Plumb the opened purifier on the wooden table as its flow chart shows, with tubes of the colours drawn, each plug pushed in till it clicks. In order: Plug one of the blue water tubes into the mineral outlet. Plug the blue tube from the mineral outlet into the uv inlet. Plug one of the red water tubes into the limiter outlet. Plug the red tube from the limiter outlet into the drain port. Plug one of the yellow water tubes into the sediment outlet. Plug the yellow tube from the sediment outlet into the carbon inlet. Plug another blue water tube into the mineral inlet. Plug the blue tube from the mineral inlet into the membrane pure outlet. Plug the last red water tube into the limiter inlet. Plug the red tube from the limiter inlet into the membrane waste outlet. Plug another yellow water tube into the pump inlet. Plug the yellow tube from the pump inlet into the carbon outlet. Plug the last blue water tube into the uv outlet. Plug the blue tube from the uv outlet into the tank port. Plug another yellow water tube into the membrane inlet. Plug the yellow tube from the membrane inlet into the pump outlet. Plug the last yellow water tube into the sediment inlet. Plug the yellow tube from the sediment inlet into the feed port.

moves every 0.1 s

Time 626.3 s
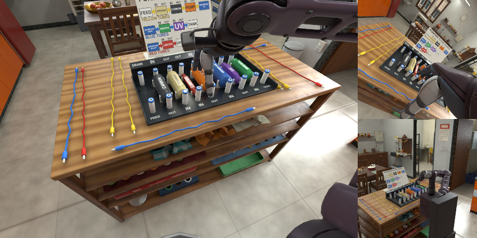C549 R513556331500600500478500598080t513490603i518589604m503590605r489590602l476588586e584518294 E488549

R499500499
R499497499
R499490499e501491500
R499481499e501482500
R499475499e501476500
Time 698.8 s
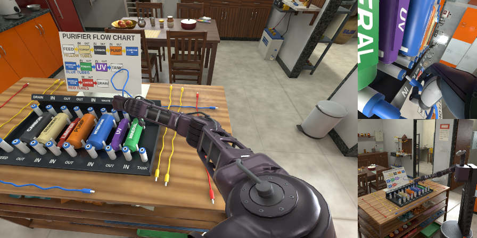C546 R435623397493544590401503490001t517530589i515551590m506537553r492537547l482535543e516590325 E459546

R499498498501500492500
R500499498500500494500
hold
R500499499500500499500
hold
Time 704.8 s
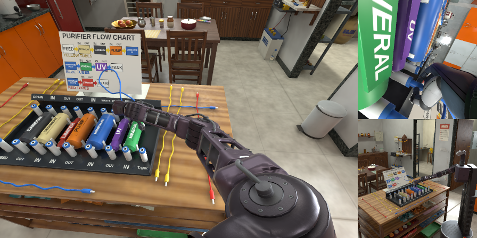C546 R435628394494547588401506490001t514530590i515552591m506537553r492537547l482535543e516592324 E459546

Rt499499500i500501500
Rt499497500i500503500
Rt499495501i500505500
Rt499491501i499507500m500499504r500498502l500500502
Rt500492501m500500505r500499503l500499503
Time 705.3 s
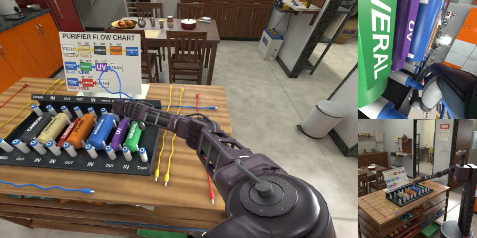C546 R435628394494547588401506490012t513523591i515559591m506537555r492536548l482535544e516592324 E459546

Ri499502501m500500506r500498505l501498505
Rm500500505r500499503l500499503
Rm500500504r500498503l500500503
R500499498r500499503l500500502
R501498495
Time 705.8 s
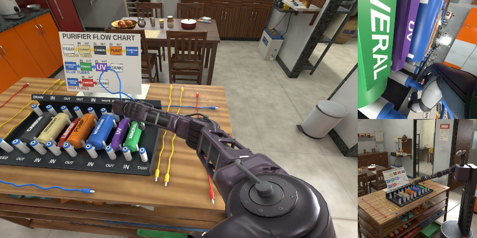C546 R435628394494547588401506490016t514520591i514559592m506537561r492533553l482533549e516592324 E459546

R501496491m500500501
R501493484r500500501l500500501
R502490479r500500501
R502485477
R502478478499500501500e515495504
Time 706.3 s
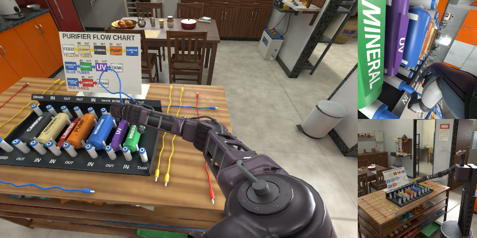C546 R436622385494547588401506490016t514520591i514559592m506537562r492533555l482533550e521594323 E459546

R501467483496499502500l501500500
R502458488495499503500
R501452490494499503500
R501448491494498503500
R501447492494498503500
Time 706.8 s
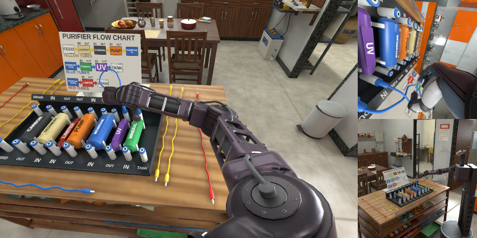C546 R437600379489554583401500487016t514519591i514559592m506537562r492533555l482533550e527584329 E459546

R501447492493498503500
R501447492493498504500
R500448491494498504500
R501449491494499503500
R501453492494499503500
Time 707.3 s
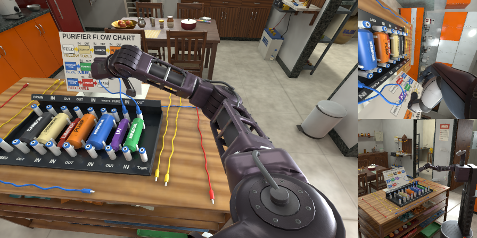C546 R437573376483563576401492485016t514519591i514559592m506537562r492533555l482533550e527571333 E459546

R500463494495499502500
R500477496497499502500
R500489497
hold
hold
hold
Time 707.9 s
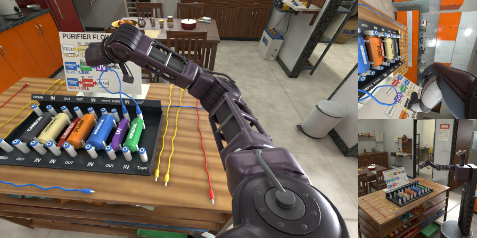C546 R437565374481565573402489484016t514519591i514559592m506537562r492533555l482533550e526566335 E459546

B501501500
B504503501
B508507502
B512511503
B517514504
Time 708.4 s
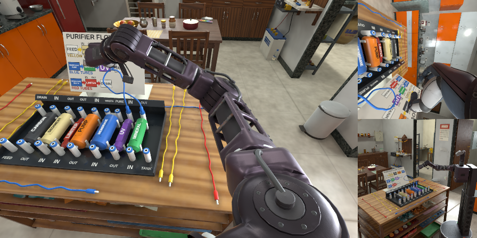C546 R437565374481565573402489484016t514519591i514559592m506537562r492533555l482533550e526566334 E459546

B521518505
B526522506
R499500500 B529525506
B533528507
B536531508
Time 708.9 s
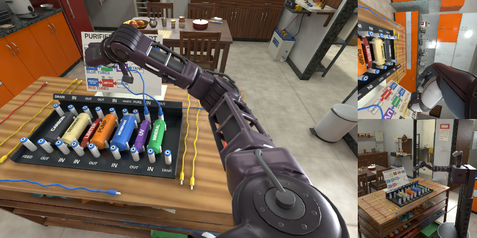C546 R437565374481565573402489484016t514519591i514559592m506537562r492533555l482533550e528566334 E459546

B540534509
B543537510
B546539511
B548541511
B550543512
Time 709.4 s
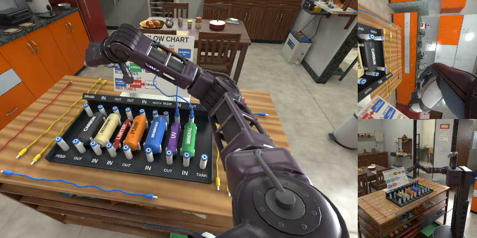C546 R437565374481565573402489484016t514519591i514559592m506537562r492533555l482533550e529566334 E459546

B552545512
B555547512
B556548512
B556549513
B557550514
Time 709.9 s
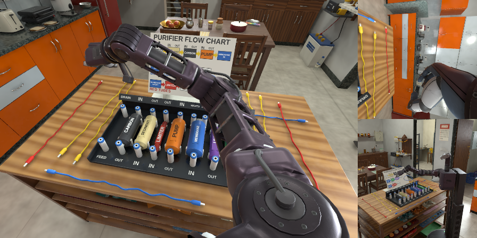C546 R437565374481565573402489484016t514519591i514559592m506537562r492533555l482533550e530566334 E459546

B558550514
B559551513
B557550513
B557550513
B557549513
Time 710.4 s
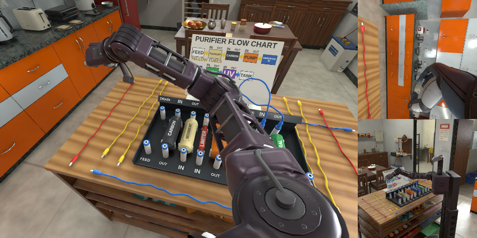C546 R437565374481565573402489484016t514519591i514559592m506537562r492533555l482533550e530566334 E459546

B556548513
B554546513
B552545512
B550544511
B547541511
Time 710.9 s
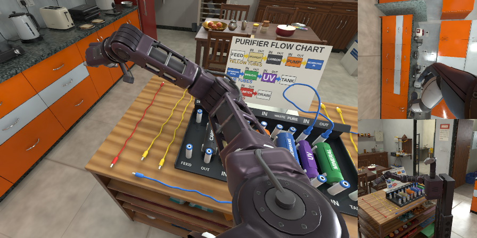C546 R437565374481565573402489484016t514520591i514559592m506537562r492533555l482533550e530566334 E459546

B545538511
B543536510
R501499499 B540534509
B536531508
B532528507
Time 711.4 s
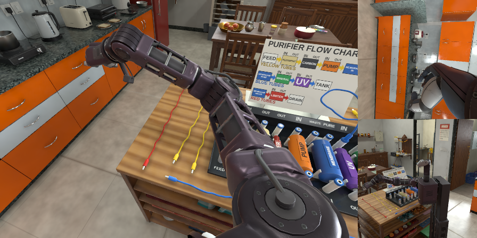C546 R437565374481565573402489484016t514520591i514559592m506537562r492533555l482533550e529566334 E459546

B529525506
B524521505
B520517505
B516514504
B512510503
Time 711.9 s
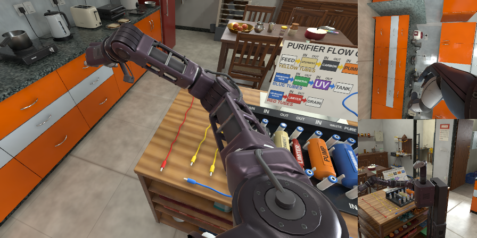C546 R437565374481565573402489484016t514520591i514559592m506537562r492533555l482533550e528566334 E459546

B508506502
hold
hold
hold
hold
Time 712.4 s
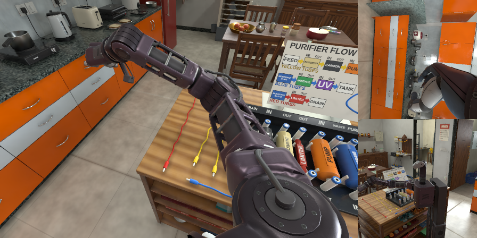C546 R437565374481565573402489484016t514519591i514559592m506537562r492533555l482533550e526566335 E459546

hold
hold
hold
hold
R502499497498500501500
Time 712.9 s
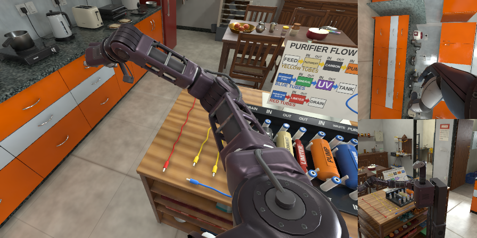C546 R437565374481566573402489484016t514519591i514559592m506537562r492533555l482533550e526566335 E459546

R503498496496500502500
R506498494492500503500
R509497492488500504500
R513497489485500504500
R515498487483500504500
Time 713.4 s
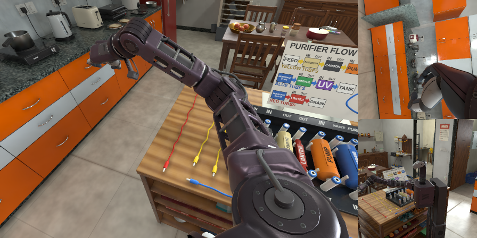C546 R442564370476577559403480488016t514519591i514559592m506537562r492533555l482533550e529566334 E459546

R516499487482500504500
R517498486481500504500
R519498486481501503500
R519499485481501502500
R520499484481502501500
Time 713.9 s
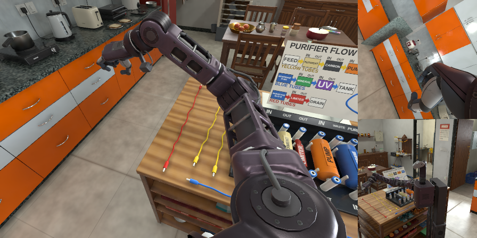C546 R451564363472591530404471497016t514519591i514559592m506537562r492533555l482533550e537566334 E459546

R521498484481502501500e521495497
R522499484481502500500e523489497
R523500484481502499500e523490496
R524503483481502498500e525492494
R525507483481503497500e528492492
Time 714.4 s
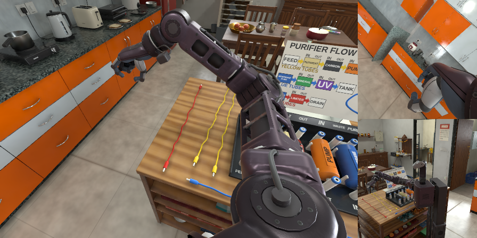C546 R463565354474597499404474511016t514519591i514559592m506537562r492533555l482533550e549562332 E459546

R526514483482503497500
R527520483482503496500
R526528484482504495500
R526535484483504494500
R525541485484504494500
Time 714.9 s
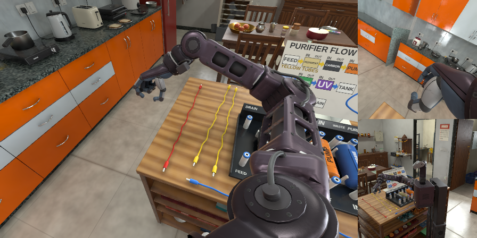C546 R477579345480594471404487524016t514519591i514559592m506537562r492533555l482533550e563561325 E459546

R523546486486503494500
R520550488488503495500
R516551490491503496500
R512553492493502496500
R508554494495501497500
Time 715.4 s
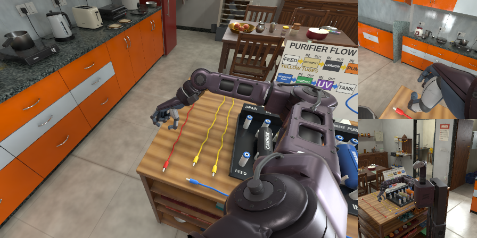C546 R487606339486588455405500530016t514519591i514559592m506537562r492533555l482533550e572563320 E459546

R505555496497501498500
R502553498
R501548499
R500543499
R499537499
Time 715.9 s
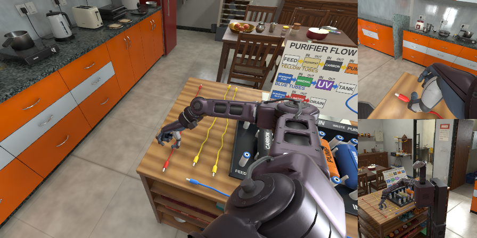C546 R488631339486587453405501531016t514519591i514559592m506537562r492533555l482533550e569572319 E459546

R499532499
R500527499
R500522499
R499516499
R499510499
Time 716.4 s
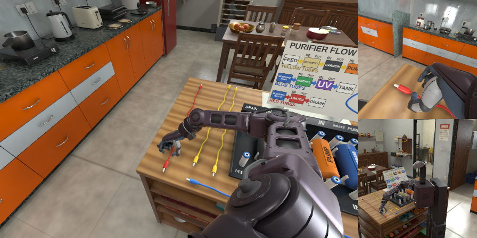C546 R488643339486587453405501531016t514519591i514559592m506537562r492533555l482533550e566580318 E459546

R499504499
hold
hold
R498504495
R497508490500501500500
R495512485499501500500
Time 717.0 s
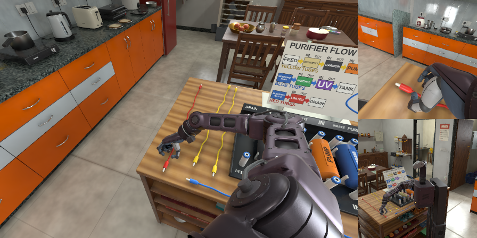C546 R487646337486587453405501531016t514519591i514559592m506537562r492533555l482533550e566581318 E459546

R495513484499501500500
R496513487
R497512491
R498509495
R498506497
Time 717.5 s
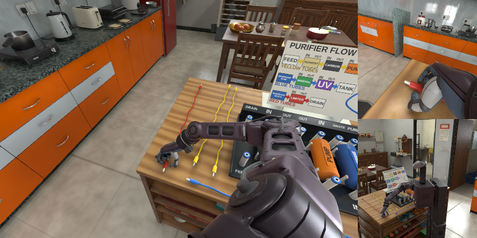C546 R486652332485587453405502532016t514519591i514559592m506537562r492533555l482533550e565585317 E459546

R499503498
R500502498500500499500m499500501
Rt501505500i501495500
hold
Ri501495500m500500502
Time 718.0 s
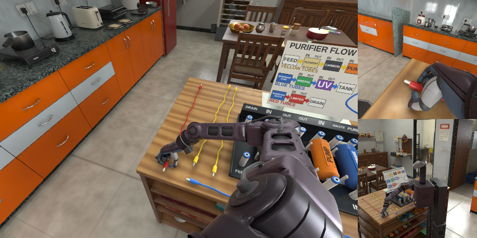C546 R486652332486587453405502532011t514523591i515556592m505537560r492533555l482533550e565585317 E459546

Ri500495500
Ri500495500
Rt500502500i500495500
Rt500503500i501495500
Rt500503499i500500499
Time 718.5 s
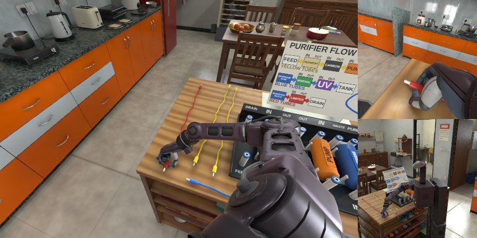C546 R486652332486587453405502532005t515526591i515550592m505536560r492533555l482533550e565585317 E459546

R499501498t500500499i500498499
R499498498t501508496i502491495m500500501r500501499l500500499
R499494498t502515491i504483490m500500498r500500498l500500498
R500487499t502520488i504480486r500500497
R500481499i504482487m500500497l500500498
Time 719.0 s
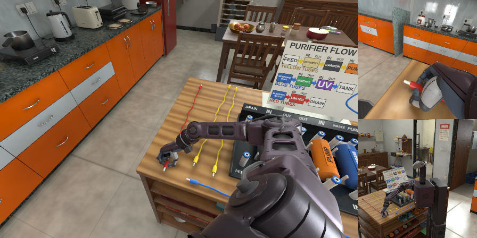C546 R486650331486587453405502532002t515527590i515548591m505536559r492534553l482533548e566583317 E459546

R499480499t502520489i504482487m500500497r500500498l500500498
R499483499r500500498
R499490499t503519489m500500497r500500498l501500498
Rr500500498
hold
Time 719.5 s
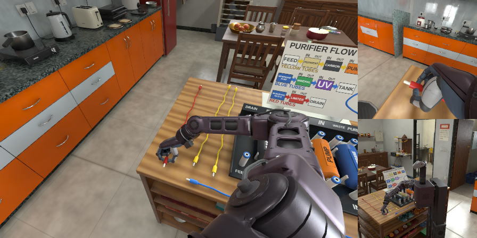C546 R486643331486587453405502532002t514528590i516548591m505536555r492533550l483533546e568579317 E459546

Rm500501498r500501498l500500498
hold
R499499499e501505497
Re502512492
Rr499501499l500501499e502518489
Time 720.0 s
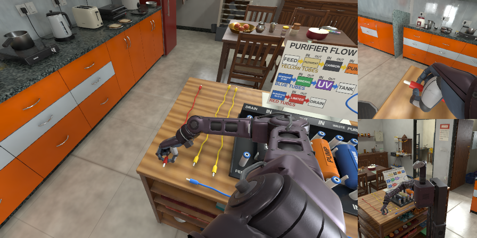C546 R485643331486587453405502532002t514528590i516548591m505537553r492534548l482533544e568582316 E459546

Re501521487
Re499524485
Re498526483
Re495528482
Re492529481
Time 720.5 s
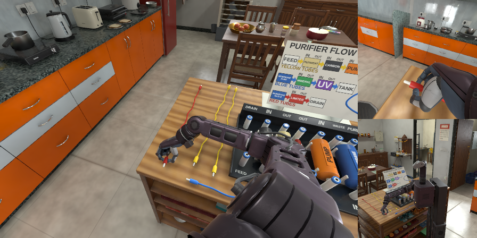C546 R486643331486587453405502532002t514528590i516548591m505537553r491535548l482534543e567594308 E459546

Re488530480
Rr500501499l500501500e485531480
Re486524484
hold
hold
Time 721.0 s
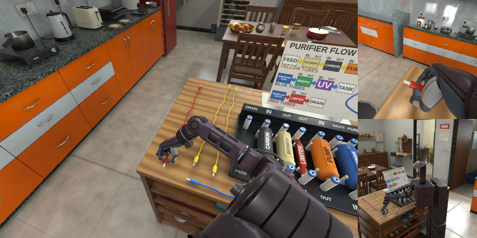C546 R486643331486587453405502532002t514528590i516548591m505537553r491536547l482535543e561607300 E459546

hold
hold
R498496497
R496490493e507493503
R492482487e510488506
R489475482e508489506
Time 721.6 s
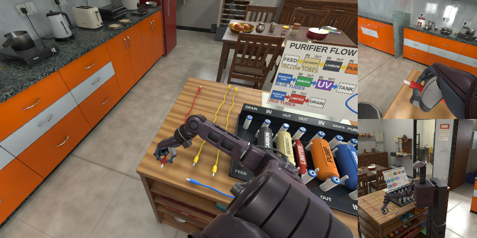C546 R483638328486587453405502532002t514528590i516548591m505537553r491536547l482535543e563604301 E459546

R483469478e506488510
R479466475e503486514
R477464475
R475464476e491491516
R474465475e487489519
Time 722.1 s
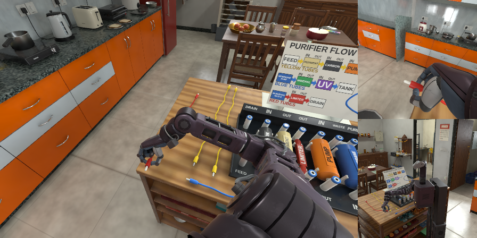C546 R472620316486587453405502532002t514528590i516548591m505537553r491536547l482535543e563599308 E459546

R474464475e485485523
R476463478e483484524
R479462481e482479525
R486460487e487472525
R494459493e494467522
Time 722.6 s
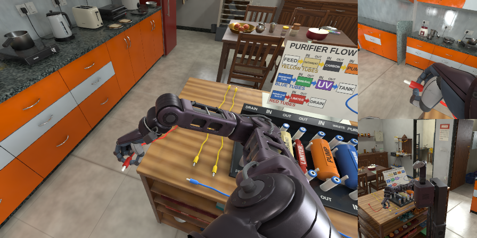C546 R463600306486587453405502532002t514528590i516548591m505537553r491536547l482535543e554588321 E459546

R508461499
R521466503
R533472504
R539479502
R538484500
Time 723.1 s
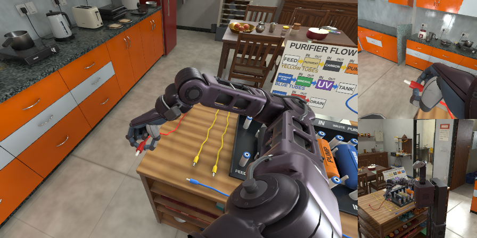C546 R477586308486587453405502532002t514528590i516548591m505537553r491536547l482535543e566571321 E459546

R534488498
R531489497e540412470
R530489497e530409464
R529489499e521431462
R521492500
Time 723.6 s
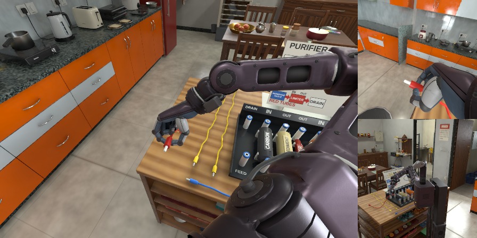C546 R493580307486587453405502532002t514528590i516548591m505537553r491536547l482535543e584534306 E459546

R513496500
hold
R501500500
hold
Rt504519488i504482488
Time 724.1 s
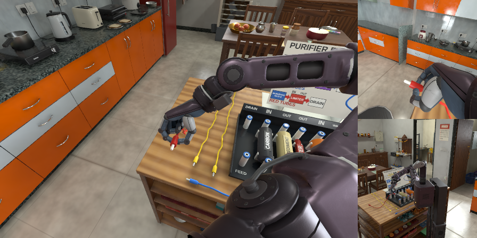C546 R496579307486587453405502532002t514528590i516548591m505537553r491536547l482535543e587530301 E459546

hold
hold
R498500500
R497500500
hold
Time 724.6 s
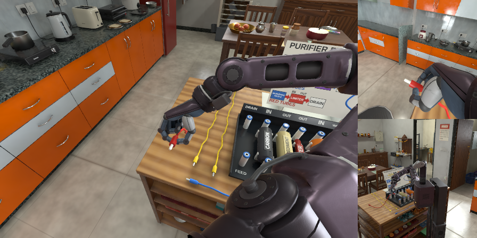C546 R495580307486587453405502532002t515528590i515548591m505537553r491536547l482535543e586531302 E459546

hold
hold
hold
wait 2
B500500498
B501501492
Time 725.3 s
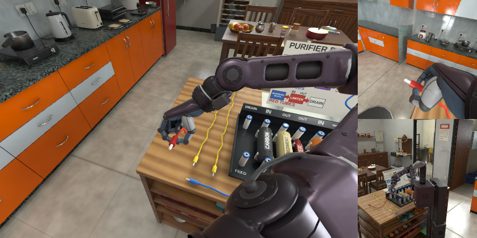C546 R495580307486587453405502532002t515528590i515548591m505537553r491536547l482535543e586531302 E459546

B503502482
B505503471
B507504462
B508505453
B509506446
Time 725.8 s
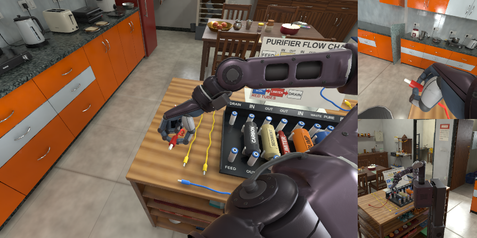C546 R495580307486587453405502532002t516528589i515548592m505537553r491536547l482535543e585531303 E459546

B510506438
B511507431
B512507426
B513507422
B514508418
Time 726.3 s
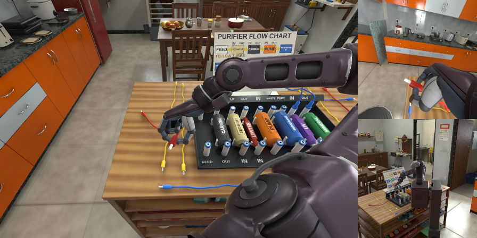C546 R495579307486587453405502532002t516528589i515548592m505537553r491536547l482535543e584531304 E459546

Rt502518489i505481486 B514508417
B515508416
B514508417
B514508418
B513508420
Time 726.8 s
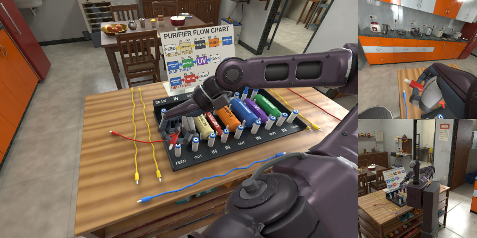C546 R495579307486587453405502532002t515528589i515548592m505537553r491536547l482535543e584531304 E459546

B513508424
B512507430
B511506435
B509505442
B508505451
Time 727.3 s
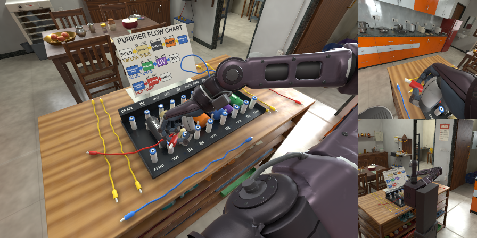C546 R496580307486587453405502532002t515528589i515548592m505537553r491536547l482535543e585531303 E459546

B507505459
B505504468
B504502477
B502501487
hold
